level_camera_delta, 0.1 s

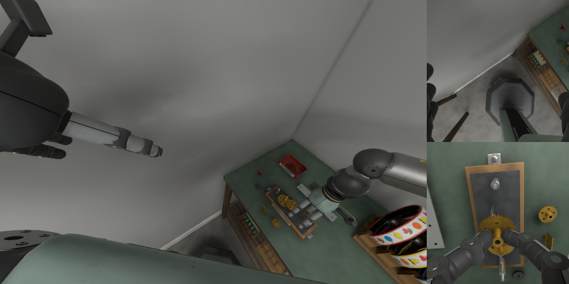R 387 607 187, 0 100 0, -86 0 -50, 7, tips 0 -14 145, 23 88 140, 0 11 147, -23 90 140. L -163 158 140, 6 91 42, 99 0 -15, 126, tips 0 76 145, 23 -74 147, 0 -74 147, -23 -74 147. Base. Camera 752, 0 74 67, 100 0 0

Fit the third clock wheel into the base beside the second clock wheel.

R485510511500500501493t500506498i500498502m500491497r500503498 L500500500500500500500 B500500500
